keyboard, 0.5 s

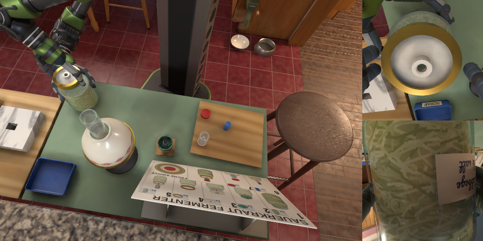R -350 693 429, 50 34 -80, 85 0 53, 100, tips 0 -58 145, 12 59 147, -12 59 147. L -348 600 425, 1 100 0, 92 -1 -38, 99, tips 0 59 145, 12 -57 146, -12 -58 146. Base. Camera 1534, 5 91 41, 100 -6 0

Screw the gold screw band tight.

R> x15 L> w1 e3 x29 thumb 0 -11 0 index 0 9 0 middle 0 11 0
